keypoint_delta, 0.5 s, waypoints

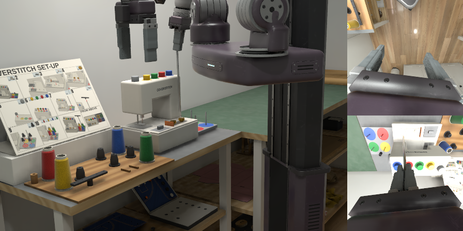R 11 153 1861, -16 99 7, -45 -1 -90, 7. L -88 104 1090, 0 100 0, 63 0 -78, 94. Base. Camera 537, -1 23 97, 100 3 0

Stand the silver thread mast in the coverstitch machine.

R527511614502500502503501518 L500500500 B500500500
